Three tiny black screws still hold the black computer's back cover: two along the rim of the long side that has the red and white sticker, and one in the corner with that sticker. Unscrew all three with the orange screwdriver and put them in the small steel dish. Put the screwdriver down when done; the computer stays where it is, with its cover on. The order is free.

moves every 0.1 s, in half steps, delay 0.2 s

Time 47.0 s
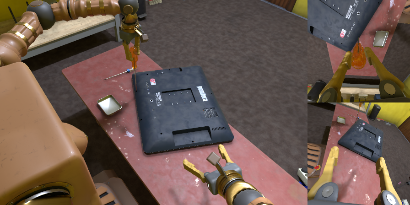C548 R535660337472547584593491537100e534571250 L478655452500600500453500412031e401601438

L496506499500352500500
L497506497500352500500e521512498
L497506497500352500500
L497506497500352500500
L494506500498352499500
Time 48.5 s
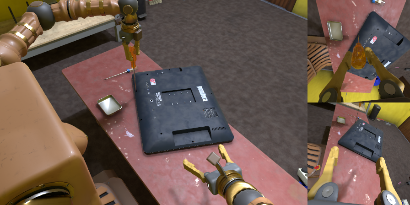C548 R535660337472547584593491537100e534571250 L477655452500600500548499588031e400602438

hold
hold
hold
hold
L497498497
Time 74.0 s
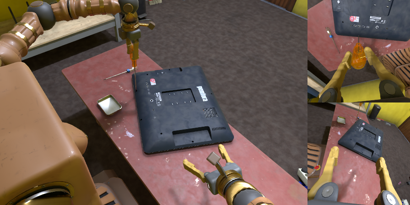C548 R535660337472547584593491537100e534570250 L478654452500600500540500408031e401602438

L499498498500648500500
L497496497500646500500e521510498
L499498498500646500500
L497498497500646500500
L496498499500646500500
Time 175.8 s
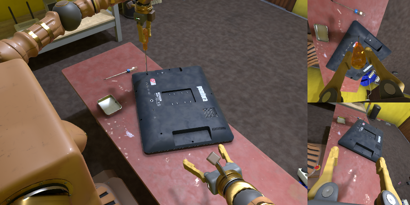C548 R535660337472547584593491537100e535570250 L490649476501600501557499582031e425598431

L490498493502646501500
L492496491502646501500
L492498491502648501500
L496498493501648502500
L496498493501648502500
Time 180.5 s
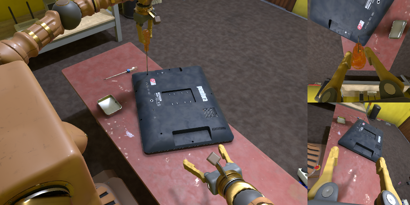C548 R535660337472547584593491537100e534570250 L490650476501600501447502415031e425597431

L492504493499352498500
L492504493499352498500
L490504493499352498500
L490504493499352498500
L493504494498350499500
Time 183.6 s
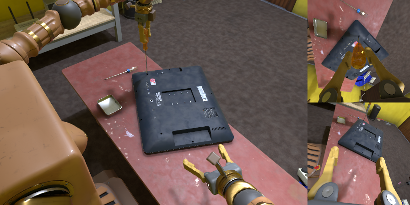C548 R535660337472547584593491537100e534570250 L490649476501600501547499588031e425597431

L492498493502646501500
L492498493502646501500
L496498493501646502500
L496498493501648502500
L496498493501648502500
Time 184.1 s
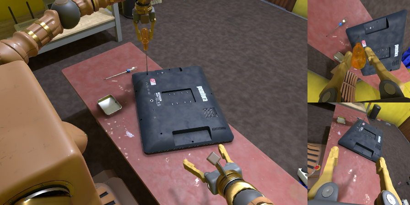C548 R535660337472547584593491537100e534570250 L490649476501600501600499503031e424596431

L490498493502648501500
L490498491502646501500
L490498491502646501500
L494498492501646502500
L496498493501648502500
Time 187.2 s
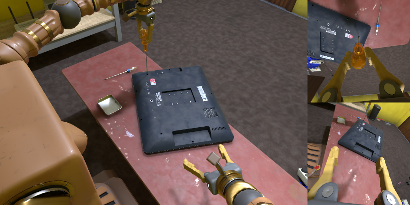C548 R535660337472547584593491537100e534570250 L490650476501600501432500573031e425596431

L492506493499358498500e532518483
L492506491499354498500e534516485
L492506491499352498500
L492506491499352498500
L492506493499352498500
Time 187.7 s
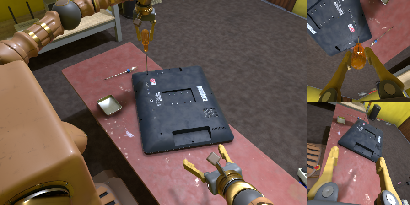C548 R535660337472547584593491537100e534570250 L490650476501600502400501492031e425597431

L491506495497352497500
L493506494499350498500
L492506491499350498500
L492506491499352498500
L492506493499352498500
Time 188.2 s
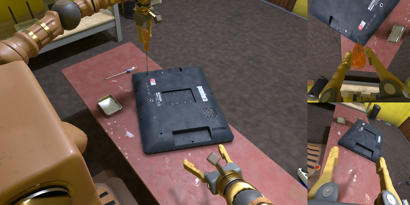C548 R535660337472547584593491537100e534570250 L490650476501600501457502410031e425597431

L495506494498352499500
L496506493498352499500
L493506494498352499500
L492506493499352498500
L492506493499352498500
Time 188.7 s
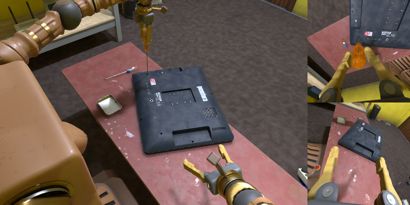C548 R535660337472547584593491537100e534570250 L490650476501600501556501417031e425597431

L490506493499352498500
L490506491499352498500
L490506491499352498500
L494506492498352499500
L493506496496352499500
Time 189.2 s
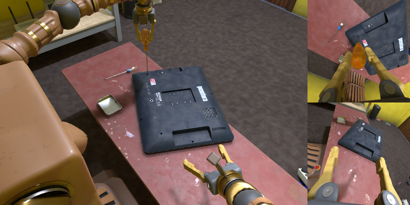C548 R535660337472547584593491537100e534570250 L490650476502600501600498507031e424597431

L493506496496350499500
L494506492498350499500
L492506491498352499500e539520482
L492506491498352499500
L490506491499360498500
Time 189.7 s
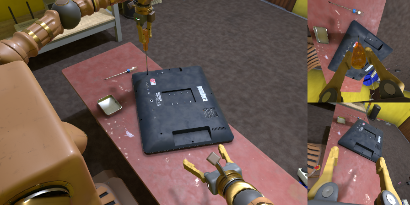C548 R535660337472547584593491537100e534570250 L490650476501600501544498590031e425596431

L492506491498398499500
L492506493498442499500
hold
hold
hold
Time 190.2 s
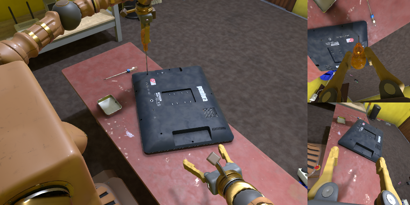C548 R535660337472547584593491537100e534570250 L490650476501600502471499596031e425598431

hold
hold
L492498491
L490492491500508500500
L490492491500548500500
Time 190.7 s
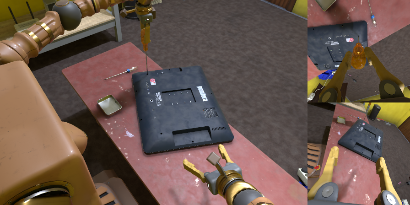C548 R535660337472547584593491537100e534570250 L490650476501600501469499595031e425598431

L492492493500592500500
L492494491502626501500
L494496492502640501500
L492496493502644501500
L496498493501646502500
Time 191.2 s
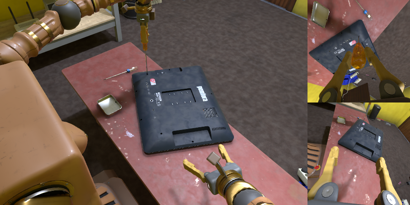C548 R535660337471547584593491537100e534570250 L490649476501600501518499598031e425597431

L498498493501646502500
L493498494502648501500
L492498493502648501500
L492498491502648501500
L492498491502646501500
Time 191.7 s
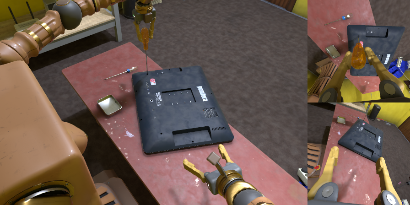C548 R535660337472547584593491537100e534570250 L490649476501600501594499534031e426597431

L492498491502646501500
L492498493502646501500
L492498491502646501500
L492498491502646501500
L492498491502648501500
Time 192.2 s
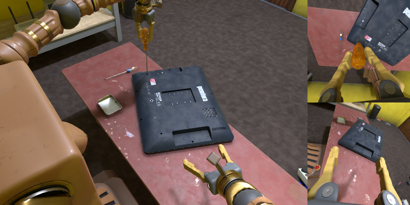C548 R535660337472547584593491537100e534570250 L490649476501600501577500436031e424596431

L496498493501648502500
L496498493501648502500
L496498493501646502500
L490498493502646501500
L492498491502646501500
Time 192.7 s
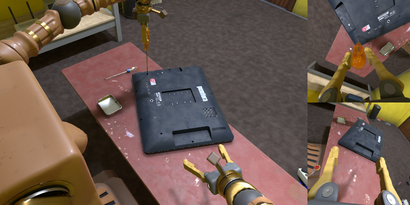C548 R535660337472547584593491537100e534570250 L490649476501600501483501401031e425596431

L492498491502648501500
L494498492501648502500
L494498492501648502500
L494498492501646502500
L492498491502646501500
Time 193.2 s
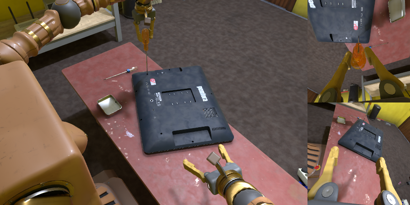C548 R535660337472547584593491537100e534570250 L490649476501600501406501465031e425596431

L492498491502646501500
L490498491502640501500
L490498491502602501500
L492498491
hold
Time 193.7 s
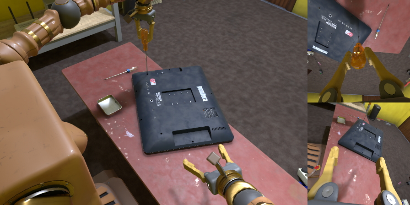C548 R535660337472547584593491537100e534570250 L490649476501600501421500562031e425596431

hold
L494498492500502500500
hold
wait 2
L493498494
L493500494
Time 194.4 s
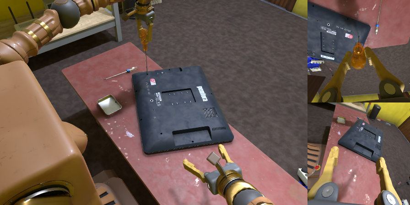C548 R535660337472547584593491537100e534570250 L490649476501600501432500574031e424596431

L493506494
L493510494
L494508492
L494506492500492500500
L497506491500454500500
L492506491499408498500
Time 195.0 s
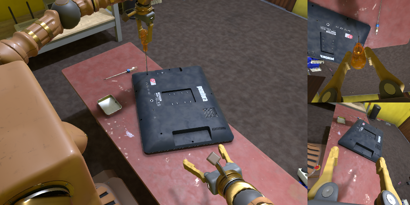C548 R535660337472547584593491537100e534570250 L490650476501600501432500574031e425596431

L494506492499374498500
L491506495497358497500e537520482
L491506495497354497500e543522484
L492506491499352498500
L492506493499352498500
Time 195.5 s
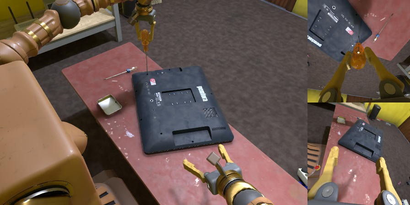C548 R535660337472547584593491537100e534570250 L490650476501600501403500523031e425596431

L492506493499352498500
L492506491499350498500
L493506494498350499500
L493506494498350499500
L494506492498352499500
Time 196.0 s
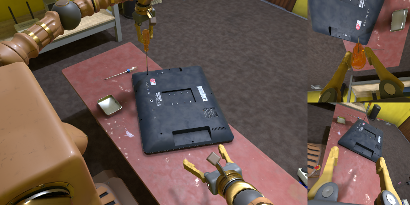C548 R535660337472547584593491537100e534570250 L490650476501600501431502428031e425597431

L490506491499352498500
L490506491499352498500
L489506495497352497500
L492506493496352499500
L492506493496352499500
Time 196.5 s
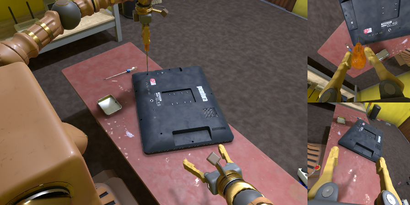C548 R535660337472547584593491537100e534570250 L490650476501600502528501404031e425597431

L495506490498352499500
L491506489499352498500
L493506489499352498500
L492506493497350497500
L491506495497350497500
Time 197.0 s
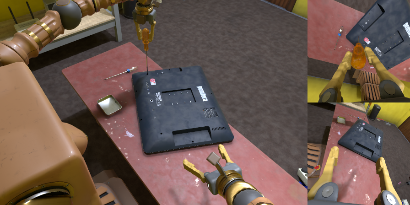C548 R535660337472547584593491537100e534570250 L490650476501600502597500476031e425596431

L492506491499350498500e538522486
L490506491499352498500e535522488
L490506491499352498500e536518486
Re510506522 L492506491499352498500e536516484
L493506496496352499500e539514482
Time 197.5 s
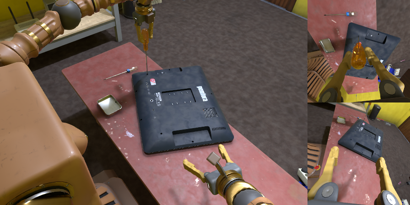C548 R535660337472547584593491537100e534570250 L490650476501600502569498572031e425597431

L493506496496358499500
L492506491498398499500
L490506493498442499500
hold
hold
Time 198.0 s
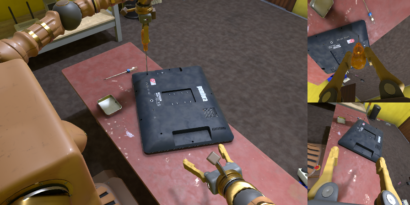C548 R535660337471547584592491537100e535570250 L490650476501600501478499598031e425597431

hold
L492506491
L492502491
L492496491
L490492491500526500500
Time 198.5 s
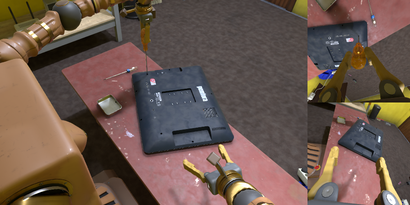C548 R535660337472547584593491537100e535570250 L490650476501600501469499595031e425598431

L490490491500570500500
L490492491502612501500
L492496491502636501500
L493498494502644501500
L493496494502646501500
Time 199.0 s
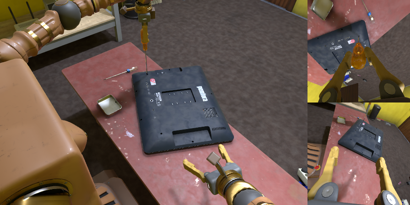C548 R535660337472547584593491537100e535570250 L490649476501600501499499600031e425597431

L494496492502646501500
L494496492502646501500
L494498492502646501500
L494498492502646501500
L493498494502646501500
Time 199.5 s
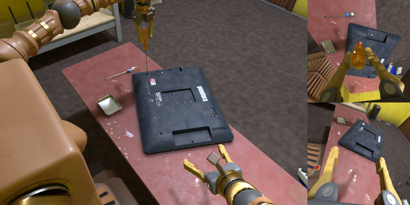C548 R535660337472547584593491537100e535570250 L490649476501600501585499553031e425597431

L492498493502648501500
L492498493502648501500
L494498492502648501500
L494498492502646501500
L494498492502646501500
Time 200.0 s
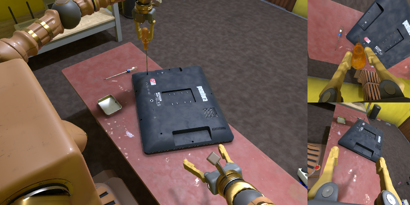C548 R535660337472547584593491537100e535570250 L490649476501600501588499453031e425596431

L492498491502646501500
L490498491502648501500
L490498491502648501500
L494498492501648502500
L496498493501646502500
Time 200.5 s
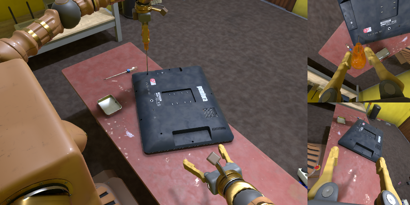C548 R535660337472547584593491537100e535570250 L490649476501600501504501400031e425596431

L497498491501646502500
L492498491502646501500
L492498491502648501500
L492498491502648501500
L490498491502648501500
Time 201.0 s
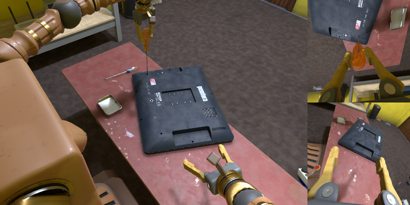C548 R535660337472547584593491537100e535570250 L490649476501600501416501446031e425596431

L490498491502646501500
L490498493502646501500
L496498493501622502500
L498498491501578502500
hold
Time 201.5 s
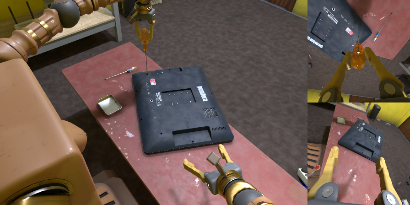C548 R535660337472547584593491537100e535570250 L490649476501600501411501546031e424596432

hold
hold
hold
L490498493501500498500
L490500493
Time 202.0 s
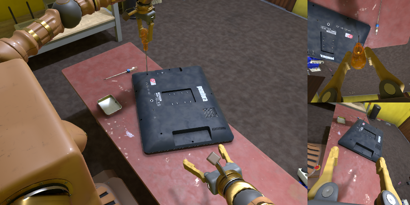C548 R535660337472547584593491537100e535570250 L490649476500600501432499573031e426595431

L491506495
L492510493
hold
L493504489500494500500
L492504491498454499500
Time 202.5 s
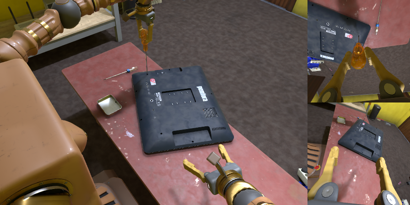C548 R535660337472547584593491537100e535570250 L490650476501600501432500573031e425596431

L494504492498410499500
L494504492498374499500e538520478
L493504489499358498500
L493504489499354498500
L491504495497352497500
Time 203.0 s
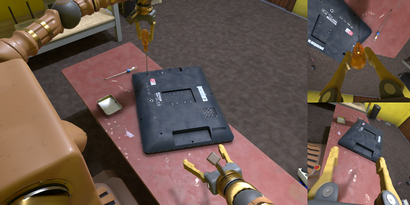C548 R535660337472547584593491537100e535570250 L490650476501600501406500533031e425596431

L492504493497352497500
L493504489499352498500
L490504491499352498500
L494504492498352499500
L493504496496350499500
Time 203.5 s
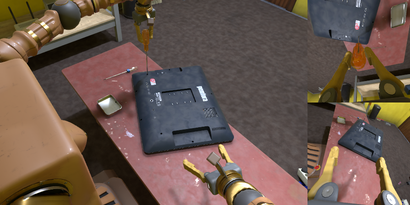C548 R535660337472547584593491537100e535570250 L490650476501600502424502435031e424597431

L494504492498350499500
L494504492498352499500
L494504492498352499500
L494504492498352499500
L490506491499352498500
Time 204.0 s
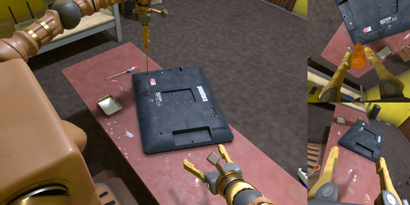C548 R535660337472547584593491537100e535570250 L490650476501600501518501402031e425597431

L490506491499352498500
L491506489499352498500
L490506493497350497500
L490506493497352497500
L492506493497352497500
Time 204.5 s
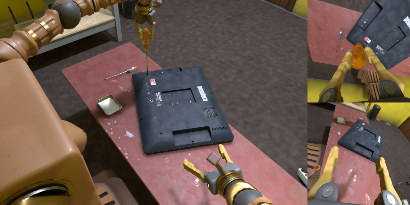C548 R535660337472547584593491537100e535570250 L490650476501600502594500466031e425596431

L493506494496352499500e540522479
L495506490498352499500e543522482
L495506490498350499500e540516479
L494506492498352499500e537514480
Re508506523 L490506493497352497500e537510482
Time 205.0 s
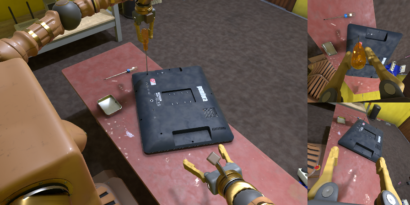C548 R535660337472547584593491537100e535570250 L490650476501600501577498564031e425597431

L490506493497352497500
L491506489499358498500
L494506492498398499500
L496506493498442501500
hold
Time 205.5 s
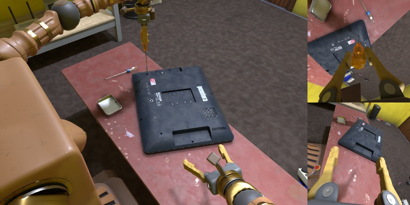C548 R535660337472547584593491537100e535570251 L490650476502600501494499600031e424598432

hold
hold
hold
L492498491
L492492491
L492484491
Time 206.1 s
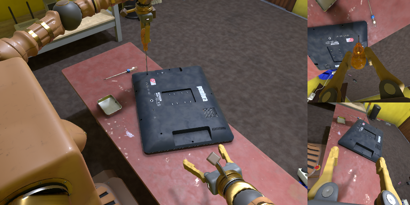C548 R535660337472547584593491537100e535570251 L490650476501600501469499595031e426598431

L492474491
L493468489
L492468491500508500500
L493476488502546501500
L493486489502592501500
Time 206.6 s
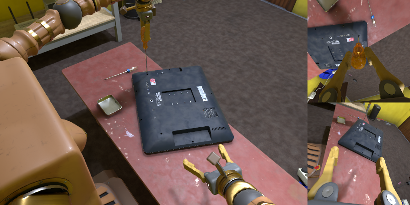C548 R535660337472547584593491537100e535570251 L490647476501600501469500595031e426596431

L491494489502626501500
L492498493500640500500
L492498493500644500500
L492498491502646501500
L492498491502648501500
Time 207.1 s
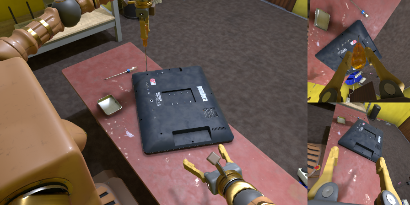C548 R535660337472547584593491537100e535570251 L490644476501600501528499596031e426594431

L492498491502648501500
L492500491502646501500
L494500492502646501500
L492498491502646501500
L493498489502648501500
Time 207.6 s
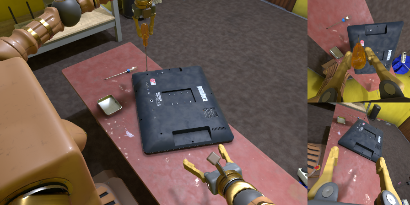C548 R535660337472547584593491537100e535570251 L490644476501600501597499524031e426594431

L493498489502648501500
L492498491502648501500
L492498491502646501500
L492498491502646501500
L492498493502646501500
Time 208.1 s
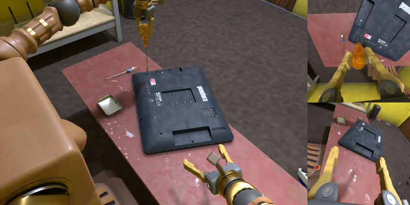C548 R535660337472547584593491537100e535570251 L490644476501600501569500428031e425594431

L496498493501646502500
L496498493501648502500
L494498492501648502500
L490498493502648501500e539516481
L490498491502646501500e539516482
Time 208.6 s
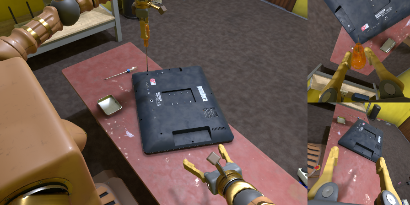C548 R535660337472547584593491537100e535570251 L490644476501600501473501404031e425593431

Re504510520 L490498491502646501500e539516481
L492496493502646501500e541508483
L492496491502648501500e540506485
L494502492501648502500e539508482
L493498494502648501500
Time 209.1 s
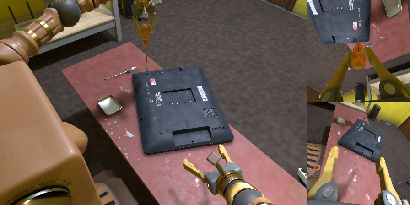C548 R535660337472547584593491537100e534570250 L490643476501600501403501475031e425594431

L492498491502638501500
L490504491502600501500
L493500489502556501500
hold
hold
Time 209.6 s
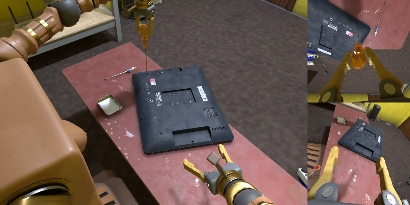C548 R535660337471547584593491537100e535570250 L490644476501600501426500567031e425594431

hold
hold
L493508494
L493518494
L493526494
L493526494
